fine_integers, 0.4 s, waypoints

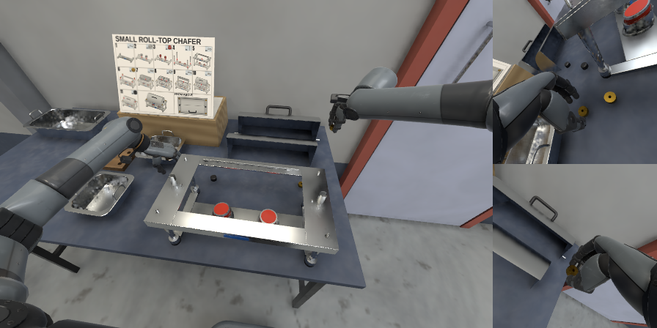R 753 -241 198, 0 1 -100, 100 -2 0, 18, tips 17 31 123, 25 66 125, 6 63 124, -14 43 56. L 605 358 53, 0 2 -100, -49 87 1, 42, tips 17 -18 123, 26 -76 125, 6 -76 124, -13 -40 67. Base. Camera 130 9 603, 70 8 -71, 12 -99 0
75347,-24084,19792,-22329,-21997,-208,1775,1710,3060,12309,2526,6623,12476,560,6347,12399,-1355,4270,5603,60460,35798,5283,-7868,30347,219,4163,1664,-1778,12335,2616,-7578,12471,560,-7605,12446,-1311,-4035,6680,0,0,0

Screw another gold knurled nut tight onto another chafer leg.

75376,-24078,19761,-22328,-21995,-201,263,1811,3938,12065,2429,5849,12265,560,6154,12342,-1342,4255,5633,60663,35753,2195,-7862,30337,215,3592,1666,-2061,12336,2615,-7359,12471,560,-7406,12446,-1313,-4035,6691,-2,2,0
